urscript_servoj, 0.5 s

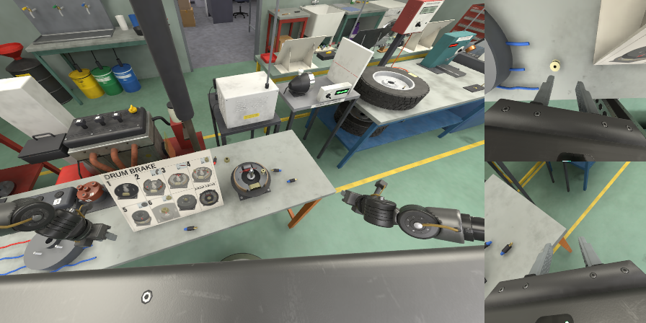R joints 33 78 -91 123 11 -60 -78, 388 -487 136, 59 -27 -76, -42 -91 0, 50. L joints 69 79 -120 105 -40 -15 -70, 287 538 70, 0 0 -100, 0 -100 0, 42. Torso joints 898. Base. Camera 123 -3 784, 59 -3 -81, -5 -100 0
servoj([0.5793, 1.3678, -1.5951, 2.1432, 0.1849, -1.0423, -1.3567]) # right
rq_move(138) # right
servoj([1.2024, 1.3718, -2.1027, 1.8276, -0.7044, -0.2679, -1.2206]) # left
rq_move(157) # left
set_torso([0.898])
set_base([0.000, 0.000, 0.0000])

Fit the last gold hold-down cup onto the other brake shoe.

servoj([0.5794, 1.3676, -1.5950, 2.1435, 0.1850, -1.0433, -1.3568]) # right
servoj([1.2066, 1.3646, -2.0896, 1.7464, -0.7100, -0.2086, -1.2639]) # left
set_base([0.000, 0.000, 0.0003])
